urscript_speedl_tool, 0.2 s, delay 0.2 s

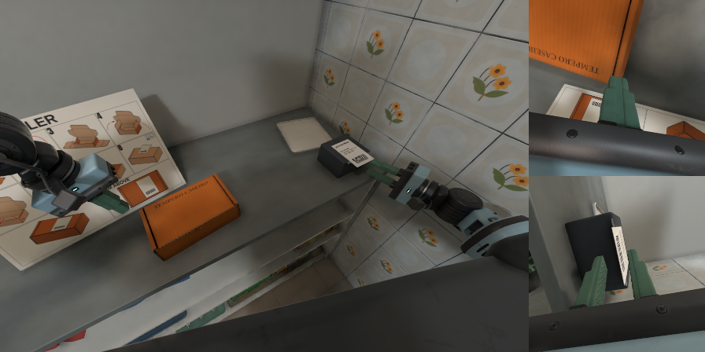R 329 432 418, -71 6 70, -4 -100 5, 26. L -311 367 238, 21 97 15, -79 26 -56, 0. Base. Head -12 48. Camera 507, 0 75 67, 100 0 0

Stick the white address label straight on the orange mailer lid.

speedl(in_tool([-0.011, 0.003, 0.058, 0.00, -0.05, 0.01]), a=5) # right
rq_move(201) # right
speedl(in_tool([0.000, 0.000, 0.000, 0.00, 0.00, 0.00]), a=5) # left
rq_move(248) # left
set_base([0.000, 0.000, 0.00])
set_head([0.00, 0.00])
